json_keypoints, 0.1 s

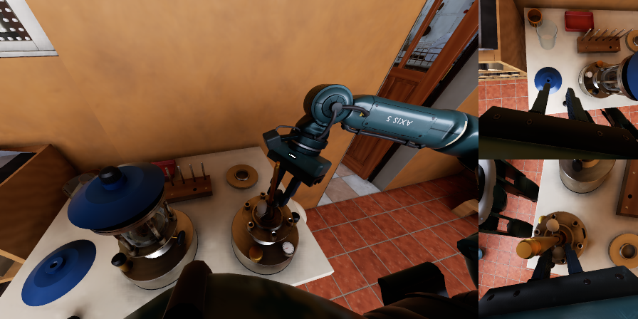R 313 -159 191, -13 32 -94, 92 39 0, 26. L 320 379 289, 40 -12 -91, -26 -96 1, 32. Base. Camera 112 -20 488, 75 -18 -64, -23 -97 0
{"right": {"points": [328.9, -198.3, 303.0, 291.7, -168.3, 190.6, 333.8, -150.6, 190.6]}, "left": {"points": [271.6, 393.0, 397.5, 313.4, 354.2, 288.8, 327.0, 403.9, 288.5]}, "base": [0.0, 0.0, 0.000]}

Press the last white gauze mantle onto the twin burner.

{"right": {"points": [328.9, -198.3, 302.1, 289.0, -169.4, 189.7, 336.5, -149.4, 189.8]}, "left": {"points": [271.7, 392.9, 397.6, 313.5, 354.2, 288.9, 327.1, 403.9, 288.7]}, "base": [-0.2, 0.1, 0.000]}
